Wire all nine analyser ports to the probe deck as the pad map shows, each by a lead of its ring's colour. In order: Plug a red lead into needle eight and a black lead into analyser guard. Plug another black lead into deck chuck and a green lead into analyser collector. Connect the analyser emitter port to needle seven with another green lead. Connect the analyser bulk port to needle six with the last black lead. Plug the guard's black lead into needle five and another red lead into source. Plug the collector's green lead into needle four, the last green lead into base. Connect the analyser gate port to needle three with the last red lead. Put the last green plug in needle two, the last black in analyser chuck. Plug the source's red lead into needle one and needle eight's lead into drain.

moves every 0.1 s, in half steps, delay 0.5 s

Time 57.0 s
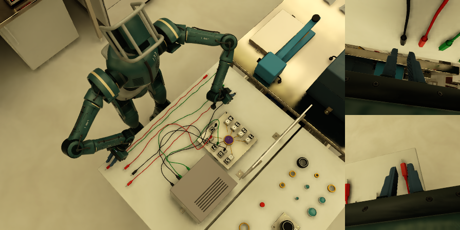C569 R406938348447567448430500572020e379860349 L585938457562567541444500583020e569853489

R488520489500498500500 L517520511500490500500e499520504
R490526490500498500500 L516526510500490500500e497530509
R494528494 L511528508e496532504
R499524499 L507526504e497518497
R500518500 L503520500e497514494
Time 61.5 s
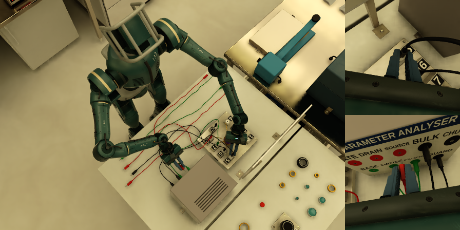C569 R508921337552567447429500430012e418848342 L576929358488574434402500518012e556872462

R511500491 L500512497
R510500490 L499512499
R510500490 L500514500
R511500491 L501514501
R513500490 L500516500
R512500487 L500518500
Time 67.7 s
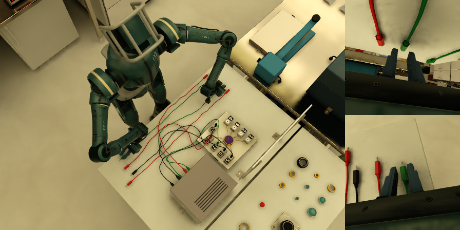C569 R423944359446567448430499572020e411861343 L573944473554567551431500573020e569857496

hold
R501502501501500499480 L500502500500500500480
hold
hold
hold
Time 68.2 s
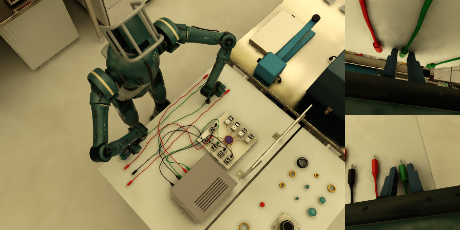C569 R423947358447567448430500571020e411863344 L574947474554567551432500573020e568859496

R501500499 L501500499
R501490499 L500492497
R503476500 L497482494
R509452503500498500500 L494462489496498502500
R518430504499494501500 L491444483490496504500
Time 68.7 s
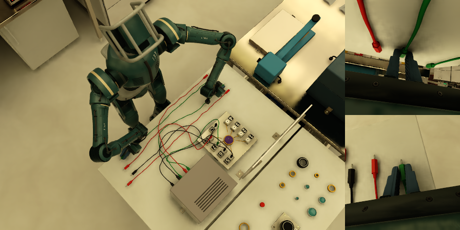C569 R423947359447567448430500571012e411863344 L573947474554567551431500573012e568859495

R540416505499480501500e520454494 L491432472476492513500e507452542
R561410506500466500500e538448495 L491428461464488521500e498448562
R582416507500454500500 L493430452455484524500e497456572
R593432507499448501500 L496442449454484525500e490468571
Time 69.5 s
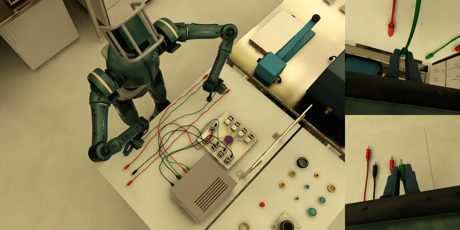C569 R432927360455568441421500561012e414853342 L571931467545579541427505568012e569849505

R620498502500436497500 L503476433452484526500
R620506499501436499500 L503482433452484526500
R622516498501438499500 L506488431454484525500
R623524496501440499500e509504503 L508492428451484525500
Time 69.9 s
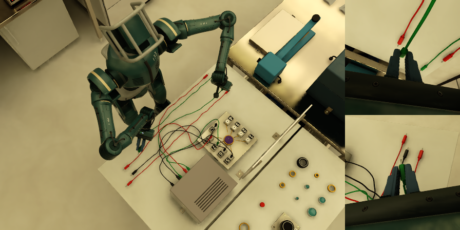C569 R454916361482567428403500524012e428844344 L571921456524596515418512555012e567844518

R621534492501444499500e506520500 L508500425451484525500
R614540488501450499500e500538497 L510508421454484525500
R609550482501458499500e506548500 L511524416455486524500
R599558478501468499500e520544508 L511540419459486522500e509536464
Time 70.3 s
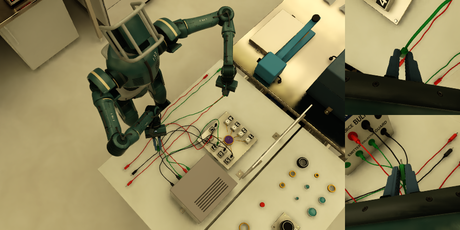C569 R479915361516567427402500478012e436838347 L571916442505598483409512540012e565845524

R582558476501482499500 L509550436473492513500
R559554476e526544514 L506552459
R535546481e513550510 L501544479500500500500
R517532486e502538504 L498530490
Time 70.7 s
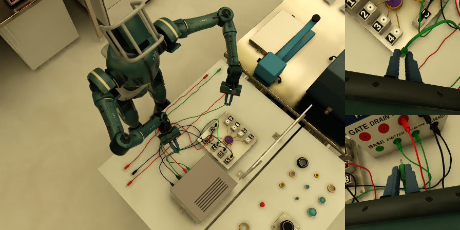C569 R505921360544567440419500441012e439841348 L573915426492586450403506526012e565849524

R505516491e499520501 L499516499
Re496508499
hold
hold
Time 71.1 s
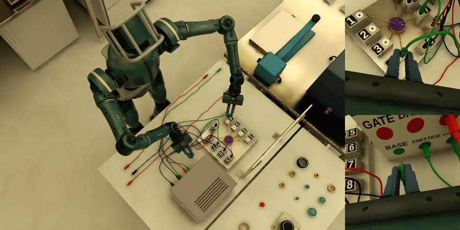C569 R523932355552567447429500430012e444850350 L575925412487574434402500519012e567856517

hold
hold
hold
R499502501
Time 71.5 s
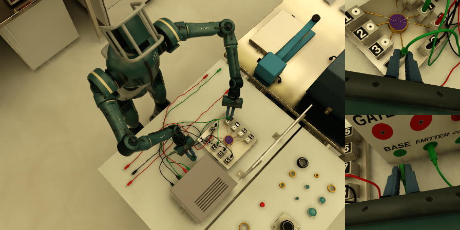C569 R525936353552567447429500430012e444855351 L575929411488574434402500519012e567857514

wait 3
R504500496499500499500 L500504500501500501500
R508500494 L500508500503500500500
R510500493 L500512500503500500500
R511500491 L500512500
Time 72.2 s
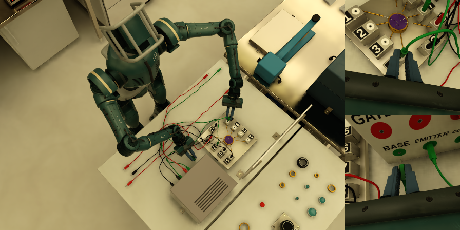C569 R525937353552567447429500430012e444856351 L575929411487574434402500519012e567857514

R510500490 L500514500
R511500488 L500514500
R511498488 L500516500
R511498488 L500516500
R515498481 L500524503
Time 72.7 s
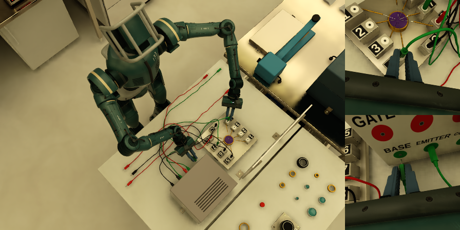C569 R526937352553566447429500430012e445856351 L575930411487575435402500519012e567858514

R519496477 L499534507
R522494474 L499540510
R526492470 L499548510
R525492471 L499548510509500503500
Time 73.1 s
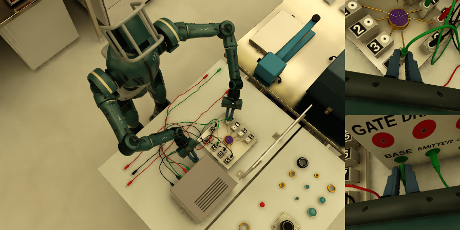C569 R528937350552566447429500430012e445856352 L575933411487575435402500519012e567859513

R519492477 L499538510
R514494483 L499528507
R508496489 L499518504
R503498497 L500506503
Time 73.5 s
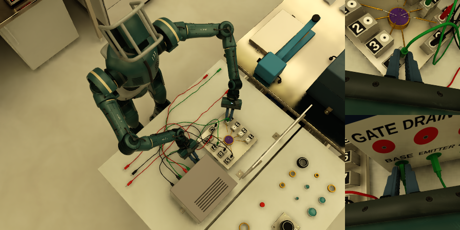C569 R530937349552568448429500430012e446856352 L575935411488573433402501519012e567861513

R497500503 L501498501e504484493
L501496501
R497500503
hold
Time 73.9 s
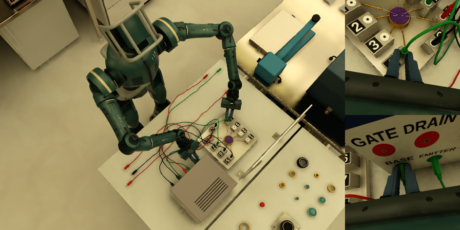C569 R530937348552568448429501430012e446855352 L575936411488573433402501518012e567862513

hold
R499500501500500500510 L500498500500500500510
R500500500500500500508 L500500500500500500508
R499500501 L499500501
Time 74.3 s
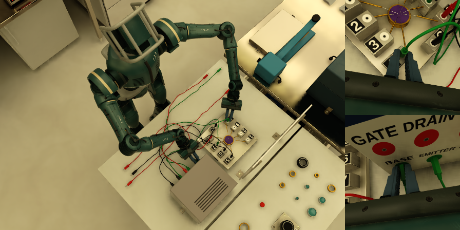C569 R530937348553566447429500430012e446856352 L575936411487575435402499519012e567860512

R497500503 L500498500
R497498503 L500494503
R497494503 L500494506
R493486504 L502490510
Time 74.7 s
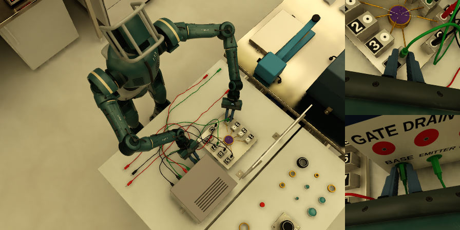C569 R530937349553566447429500430021e446856352 L575935411487575435402499519022e567860512

R483476506500502500500 L502482518501500499500
R459462505500508500500 L504470534513506493500
R432452501500516500500e466462481 L504462548527510484500
R402456489500536500500 L504464556541516478500
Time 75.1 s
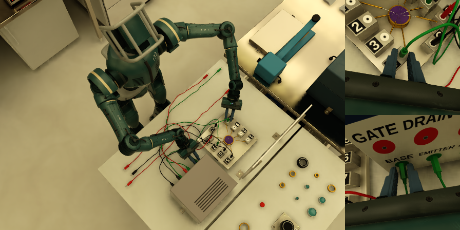C569 R530936349553566447429500430020e445856352 L575935411487575436402499519020e567859512

R382466478500554500500 L504472562549518472500
R378478471500562500500 L503480561553520471500e507460481
R380486466500566503500e477502495 L503486561555520469500e506462470
R386494466500568503500e470508491 L503492558556520468500
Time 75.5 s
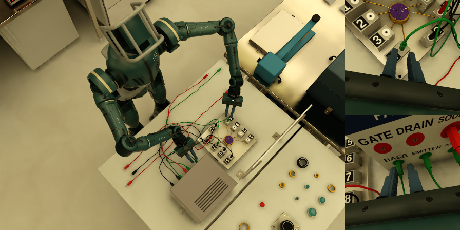C569 R524930350551566445426501433020e442853350 L576930417488579440402502521020e567856516

R386500466501570501500 L503498558556520468500
R389506465501568501500 L501502557555520469500e506480450
R390508464500568500500 L500504555555520469500e506478448
R386516463499568501500 L500512558555520469500e503486439
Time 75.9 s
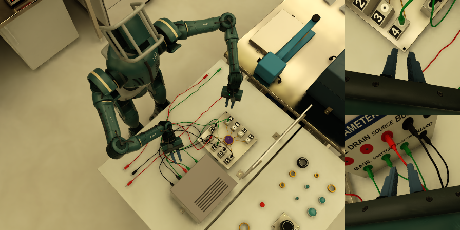C569 R500923346527566430406501465020e433849346 L576924429500596472408511536020e568848516

R385520461501568501500 L500518558555518472500e502500438
R383528460501562501500 L501526559555518469500e500514436
R389532460500552500500 L498534557550518471500e497522431
R402546467501534501500 L497550552541516478500
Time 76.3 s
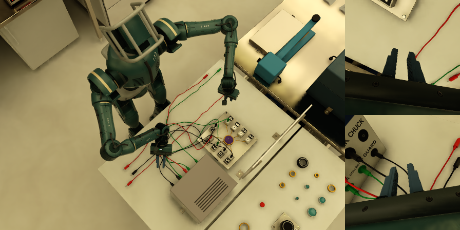C569 R476923338490567426401501514020e426851344 L577923442522597510417514555020e569843508

R424550472 L499556541528510485500
R454544484500502500500 L501548525
R481530493 L499534510e499528499
R496516499 L500518503500500500500
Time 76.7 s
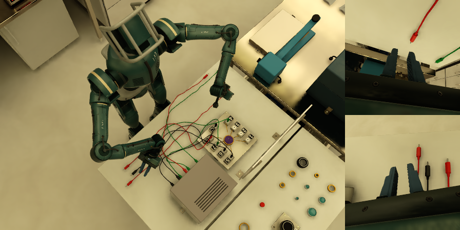C569 R451928330458567439418500557020e414854342 L577927454546579540429506570020e569842495

hold
hold
R500500500 L499500499
hold
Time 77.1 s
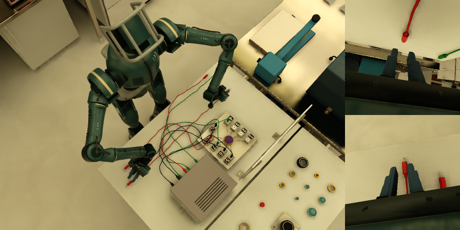C569 R437937325451567444425500566020e403857343 L577937462556567549434500575020e569849487

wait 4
R498502496500502500500 L504502504
R494504492500504500500 L510506507500498500500
R487512488500508500500 L514514511500496500500
R483520483500512500500 L519520515500496500500e500518514
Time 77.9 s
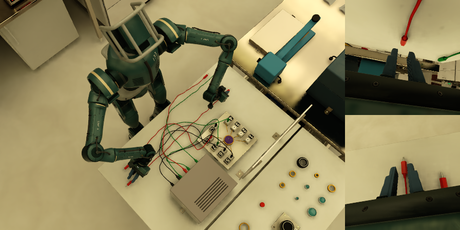C569 R437939325452567444424500565020e403858343 L577938462556567549434500575020e568852487

R486528486500510500500 L517528514500496500500e499530516
R491530492500506500500 L510532510e497530509
R496526496 L504526504e497522500
R500518497 L501518501
R500508500
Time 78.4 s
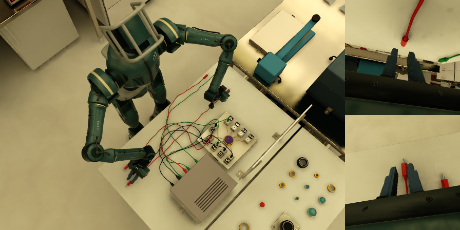C569 R436940323450567446426500568020e403859343 L579940463555567550433500574020e569852488

L500502500
hold
hold
R500502500500500500480 L500500500500500500480
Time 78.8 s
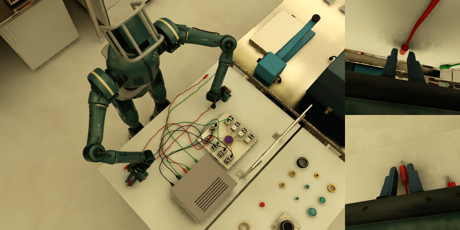C569 R433946321447567448430500572020e404862344 L581946465554567551431500573020e568858490

hold
hold
hold
hold
hold
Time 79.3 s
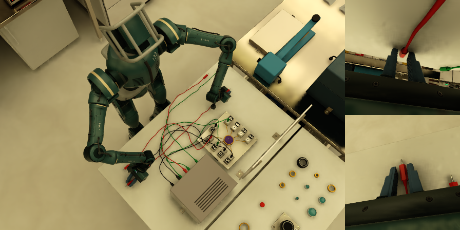C569 R433947321447567448430500571020e404862344 L581947465554567551431500573020e568858490

R500494500 L500496497
R501482501 L498486496
R507460504500498500500 L494466492496498502500
R516434510500494500500 L491444483490496504500
R533414518500482500500 L489428471478492512500
R550408529499466501500e500454494 L491422458464488521500
